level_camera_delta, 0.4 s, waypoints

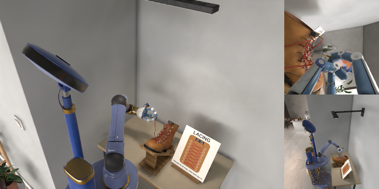R 124 1056 1230, 88 -6 -47, -33 -78 -52, 13, tips 0 27 99, 8 3 133, -8 3 133. Base. Camera 2174, 1 57 82, 100 -2 0

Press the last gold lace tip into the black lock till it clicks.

R562489469501504493487t500500500i495499497m506499497 B500500500
